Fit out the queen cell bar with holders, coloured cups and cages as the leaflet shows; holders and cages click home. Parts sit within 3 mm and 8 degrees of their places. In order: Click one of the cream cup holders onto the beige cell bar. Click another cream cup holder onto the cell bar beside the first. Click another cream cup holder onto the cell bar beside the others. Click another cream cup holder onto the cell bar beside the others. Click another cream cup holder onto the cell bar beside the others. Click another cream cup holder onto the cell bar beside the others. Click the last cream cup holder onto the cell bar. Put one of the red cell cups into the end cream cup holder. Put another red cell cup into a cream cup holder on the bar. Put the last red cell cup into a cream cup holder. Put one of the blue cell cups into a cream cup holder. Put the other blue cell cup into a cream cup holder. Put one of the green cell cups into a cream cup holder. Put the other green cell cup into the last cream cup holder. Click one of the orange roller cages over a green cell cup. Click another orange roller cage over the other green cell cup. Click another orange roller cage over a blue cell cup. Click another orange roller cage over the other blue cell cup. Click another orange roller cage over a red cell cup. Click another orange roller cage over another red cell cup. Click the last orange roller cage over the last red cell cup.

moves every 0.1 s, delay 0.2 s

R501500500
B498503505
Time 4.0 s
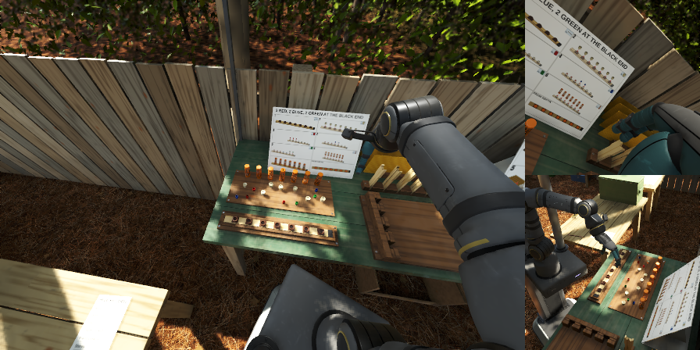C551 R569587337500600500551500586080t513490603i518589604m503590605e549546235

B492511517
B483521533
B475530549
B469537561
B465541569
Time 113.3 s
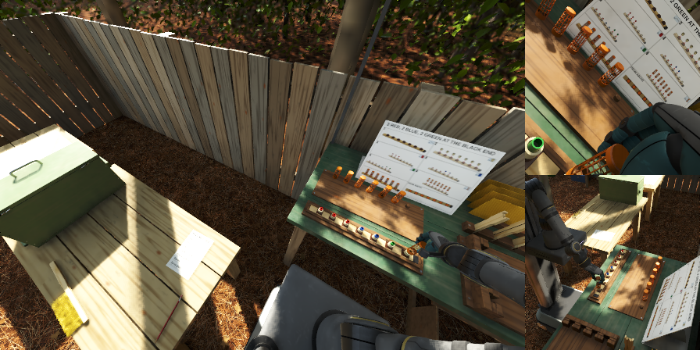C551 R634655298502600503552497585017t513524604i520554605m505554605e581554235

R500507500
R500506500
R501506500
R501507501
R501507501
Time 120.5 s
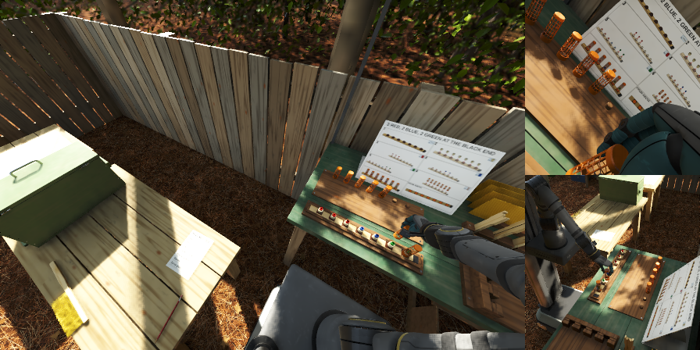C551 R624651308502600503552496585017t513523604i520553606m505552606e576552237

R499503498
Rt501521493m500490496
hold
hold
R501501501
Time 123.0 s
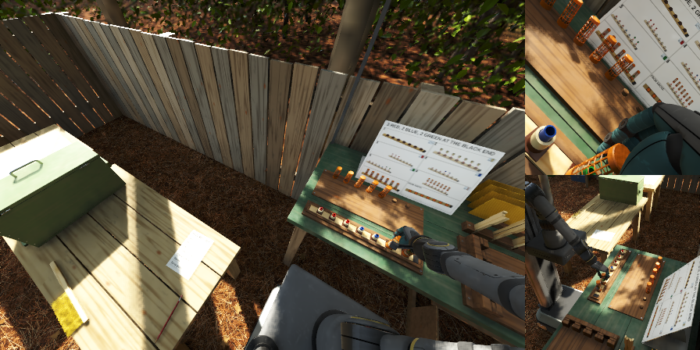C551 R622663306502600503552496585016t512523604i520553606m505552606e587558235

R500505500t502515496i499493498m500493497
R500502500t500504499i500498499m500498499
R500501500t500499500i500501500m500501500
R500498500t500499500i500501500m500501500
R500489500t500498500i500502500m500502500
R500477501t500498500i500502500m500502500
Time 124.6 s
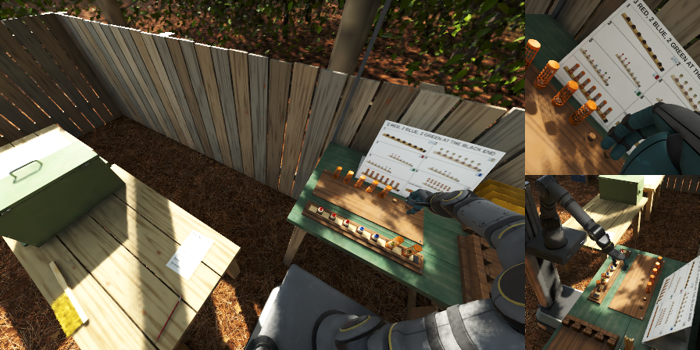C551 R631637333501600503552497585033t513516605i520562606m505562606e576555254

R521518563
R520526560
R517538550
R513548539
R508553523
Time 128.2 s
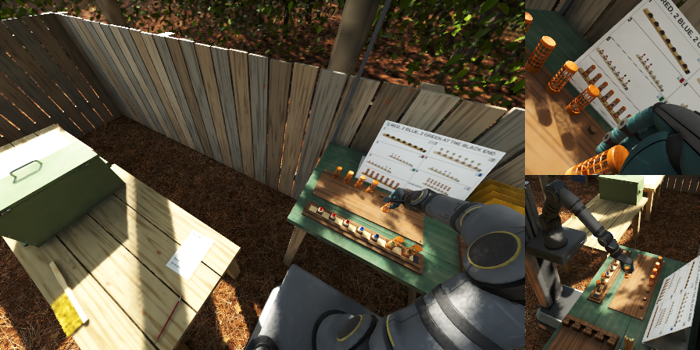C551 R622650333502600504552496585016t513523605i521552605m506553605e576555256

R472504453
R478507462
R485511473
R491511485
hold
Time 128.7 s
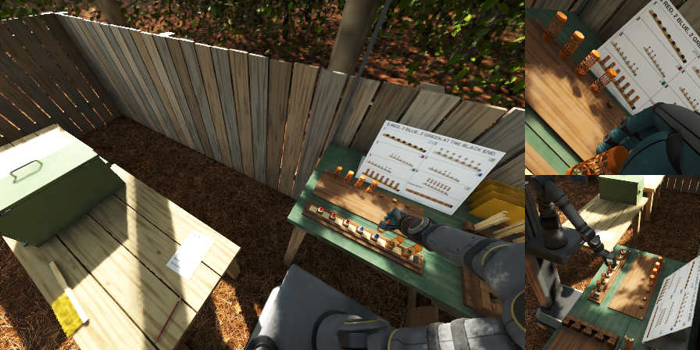C551 R611652314502600503552496585016t513523605i521552605m506553605e570550243

R499503498
hold
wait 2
R501501500
R501504501
R501506501t503522492i498490497m499490496
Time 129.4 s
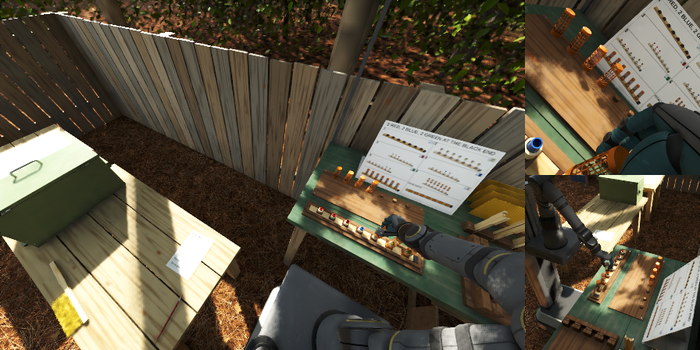C551 R610654312502600503552496585016t513523605i521552605m506553605e570550242

R501507501
R501507500
R500507500
R500507500
R500507500
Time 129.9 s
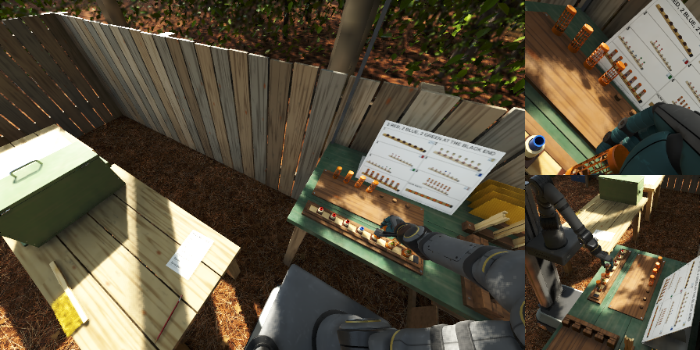C551 R610657312502600503552496585016t514524604i521553606m505553606e572551244

R501507500
R501507500
R501506500
R500506500
R500507500
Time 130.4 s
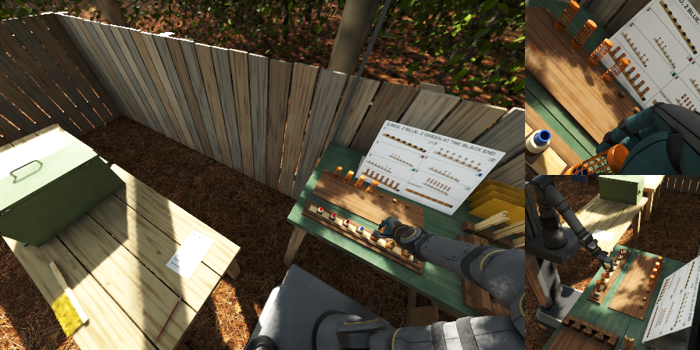C551 R610659312502600503552496585016t514524604i521553606m505553606e575552245

R500507500
R500507500
R500507500
R501508500
R501509500t501520493i497488496
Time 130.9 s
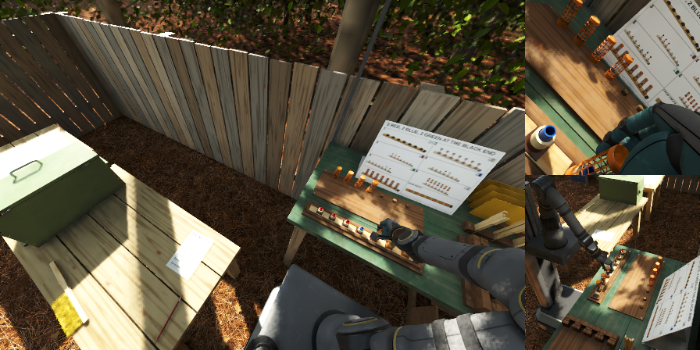C551 R610662313502600503552496585016t514524604i521553606m505553606e577553247

R500509500
hold
hold
hold
R501505499t501515496i499492498m500493498
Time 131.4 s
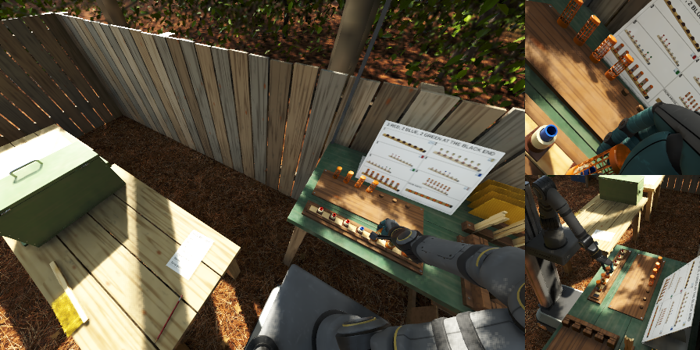C551 R610663313502600504552496585016t513524604i520552605m505553605e578553247

R501503499t500504499i500498499m500498499
R501501499t500499500i500501500m500501500
R500498499t500499500i500501500m500501500
R500488499t500498500i499502500m500502500
R500476500t500498500i499502500m500502500
R502461502t500494500i499508500m500507500
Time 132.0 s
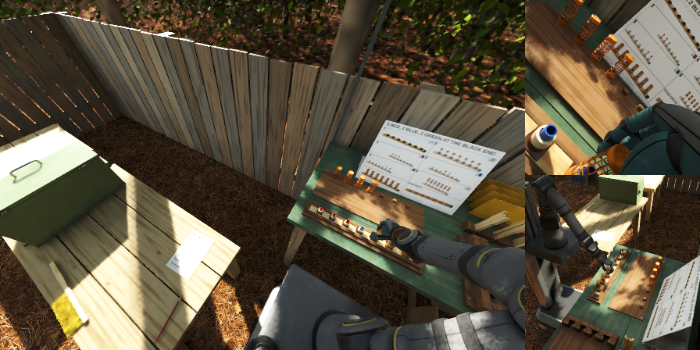C551 R610660312502600503552497585021t513521604i520555606m505555605e576553246

R503451506i500507500
R508451520t499497500
R513457536
R517468553m501501500
R520478561
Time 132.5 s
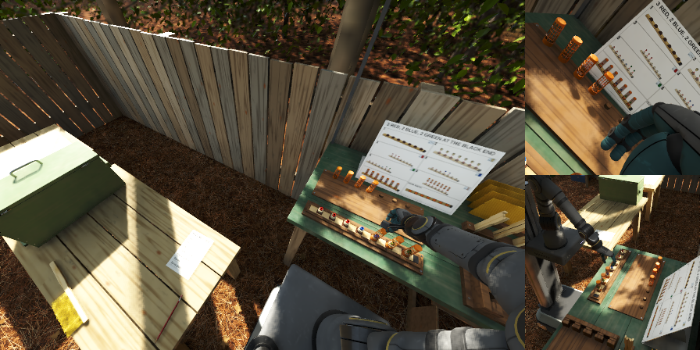C551 R613642320502600503552497585033t513516604i520562606m505562605e566548243

R522489564
R523496565
R523503565
R522509565
R522517564
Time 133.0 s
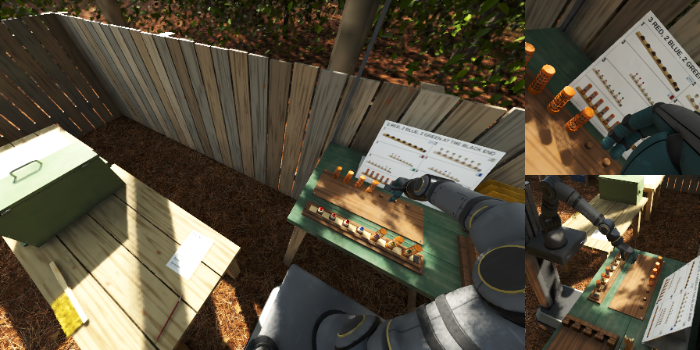C551 R621637345501600502552497586033t513517604i520562606m506562605e576556259

R521525561
R518537551
R514547540
R509552524
R505550512
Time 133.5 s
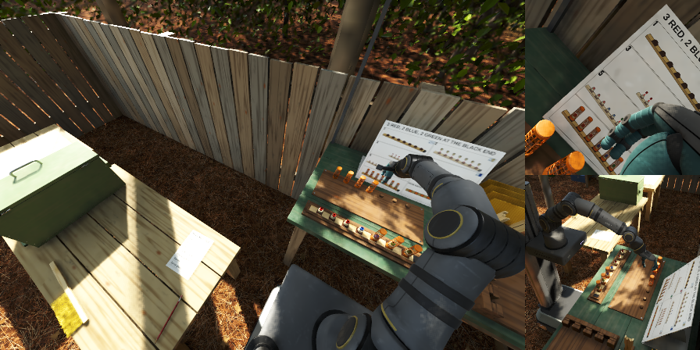C551 R629651370501600502552498585033t513517604i520562606m506562605e584576278

R502542503
R501532500
R500519499
hold
hold
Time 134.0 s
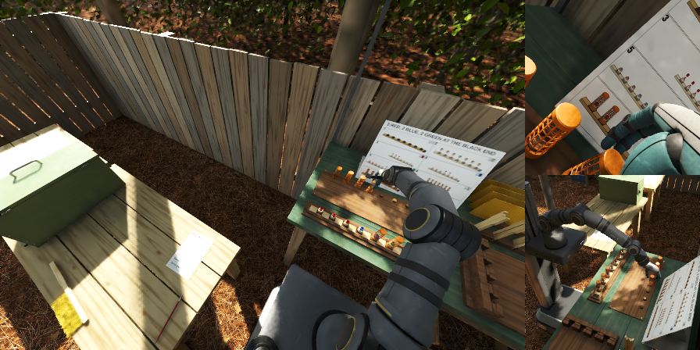C551 R630666372502600503552497585033t513517604i520562606m506562605e586586284

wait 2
Rt500505500i500494500m500494500
hold
Ri500494500m500494500
Rt500504500i500494500m500494500
Rt500504500i500494500m500494500
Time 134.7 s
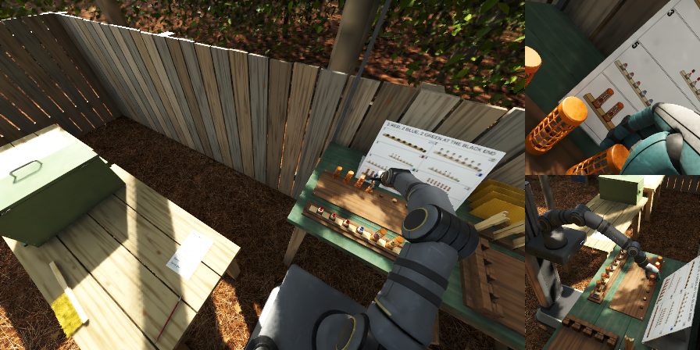C551 R630666372502600503552497585024t513520604i520557606m506557606e586586284

Rt500499500i500493500m500494500
Rt500503499i500497499m500498499
Rt501513497i499495498m499496497
Rt502521494i499493497m499493496
Rt502522493i498491497m499492496
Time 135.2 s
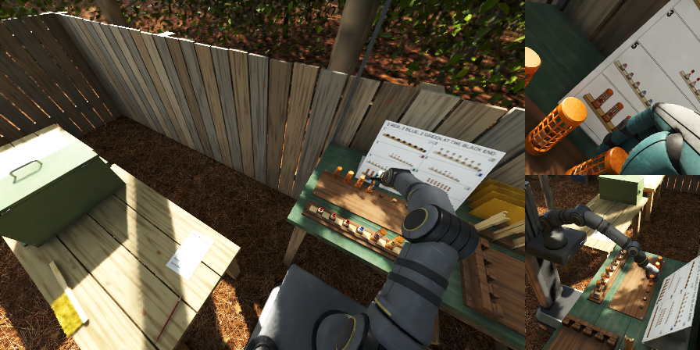C551 R630666372502600503552496585019t513520605i520552606m506553606e586586284

R500495500t502521493i498489496m500490496
R500486500
R497476494
R490468483
R482467469
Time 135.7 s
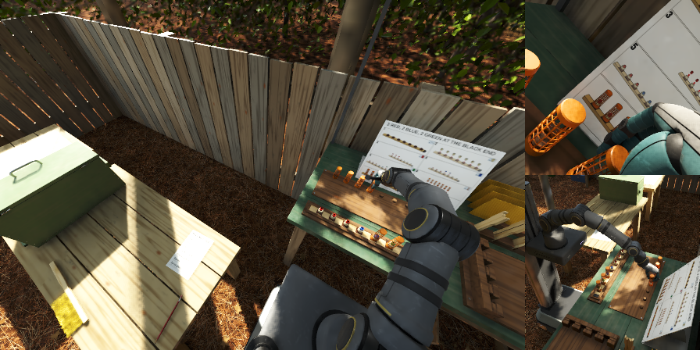C551 R630664372502600503552496585017t513523604i520552605m506553605e585584283

R475472457
R470479449
R468486446
R467490444
R466494444
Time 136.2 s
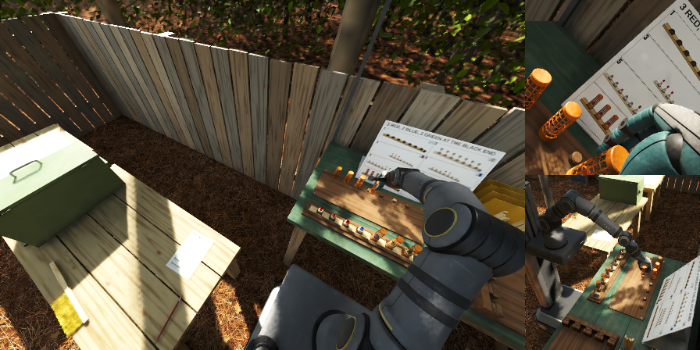C551 R621652357502600504552496585017t513523604i520552605m506553605e577563271

R466496444
R466499444
R468501447
R471504452
R476507462
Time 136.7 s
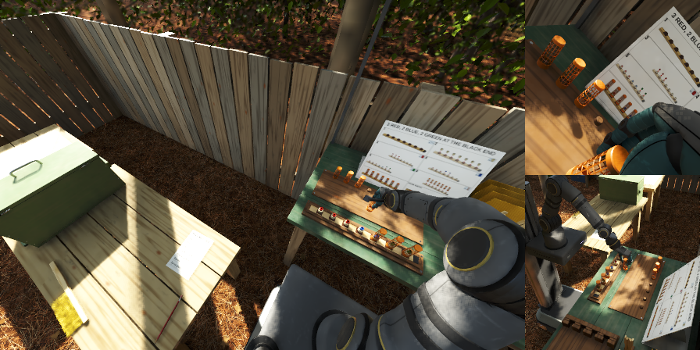C551 R607650333502600504552495585017t513523604i520552605m506553605e564551256

R484511473
R491512484
hold
hold
hold
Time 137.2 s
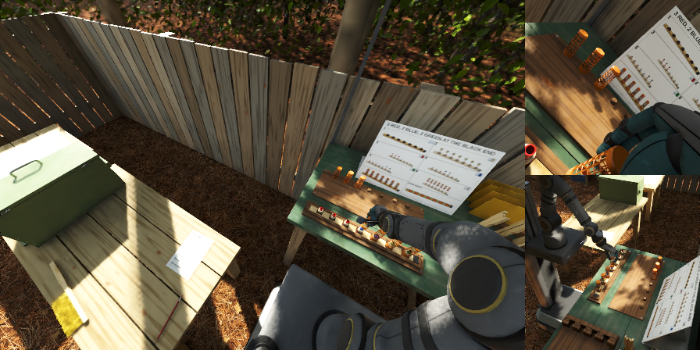C551 R598653320502600504552496585017t513523604i520552605m506553605e558548252

R500500500
hold
hold
hold
R501501500
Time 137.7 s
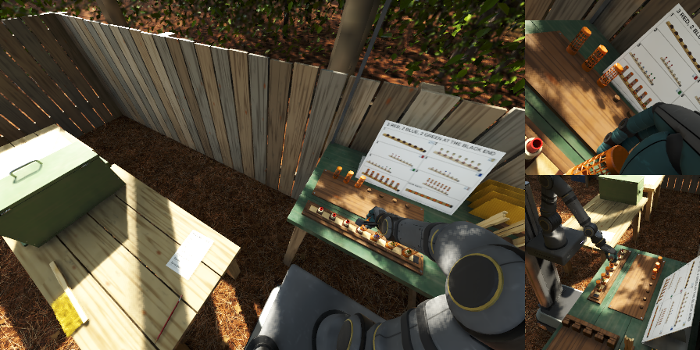C551 R598654320502600503552496585017t513523604i520552605m506553605e558548252

R500503501
R500505501
R500506501
R501507500
R501507500
R501507500
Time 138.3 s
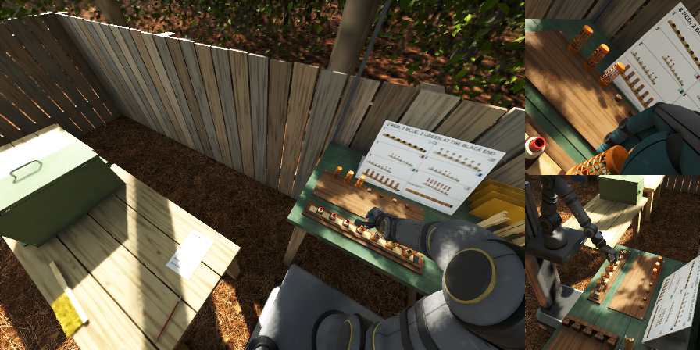C551 R598656320502600503552496585017t513523604i520552605m506553605e559549254

R500507500
R500507500
R500507500
R501507500e499502509
R501507500
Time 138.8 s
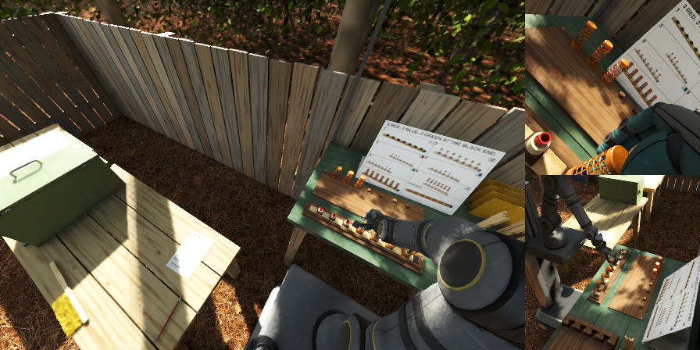C551 R598659320502600503552496585017t513523604i520552605m506553605e560550256

R501507500
R501507500
R501507500
R500507500
R500508499
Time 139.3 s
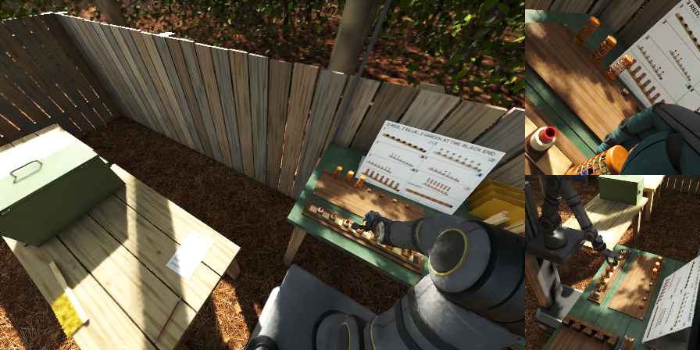C551 R598662320502600503552496585017t513523604i520552605m506553605e560551260

R500509499
hold
R500508499
hold
hold
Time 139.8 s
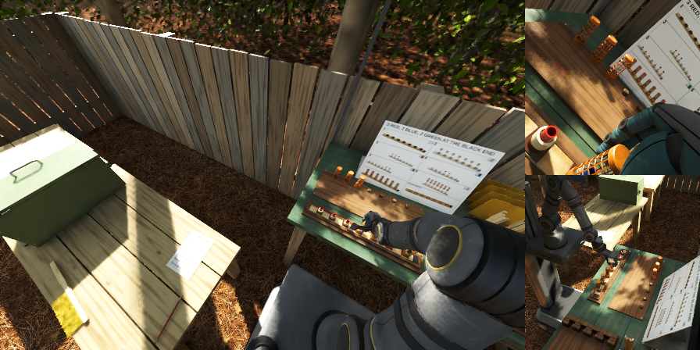C551 R598663320502600504552496585016t512523604i520552605m506553605e560551261

R500505499t502515495i499492497m499492497
R500503499t501505499i500497499m500497499
R500501499t500499500i500501500m500501500
R500498499t500499500
R500489499t500498500i499502500m500502500
R500479499t500498500i500502500m500502500
R501475501t500495500i500507500m500506500
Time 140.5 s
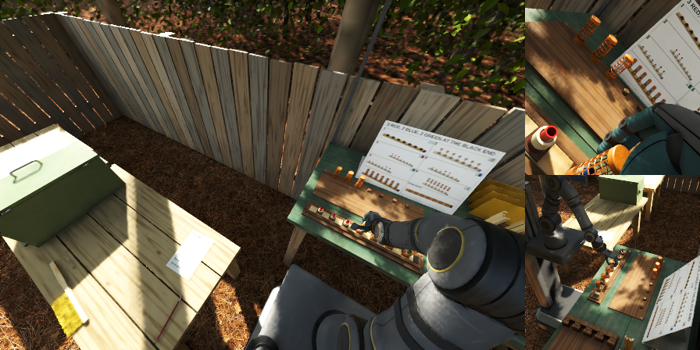C551 R598662320502600503552497585021t512521604i520554605m506555605e560551259

R501477501i500507500m500506500
R501481502t500497500
R501482502
R501482502i500501500
R502483502
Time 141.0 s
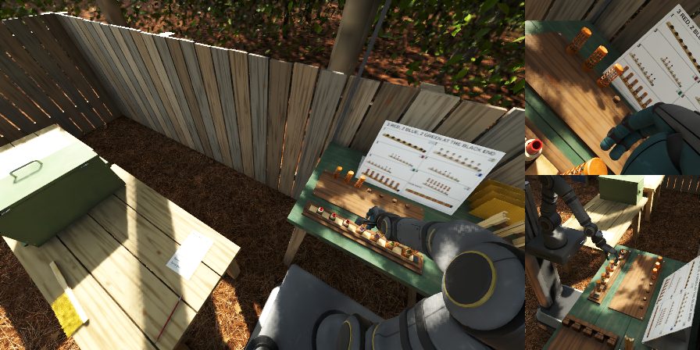C551 R598651320502600503552496585032t512516604i520561605m506562605e558548251

R502482503e502498485
R507477516
R513471534
R518471551
R520478560
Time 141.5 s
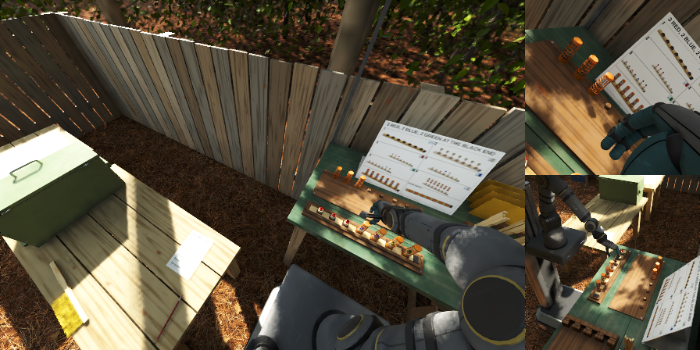C551 R600643325502600503552496585033t512516604i520562605m506562605e559547247

R522488564
R523495565
R523502566
R523508565
R522516563
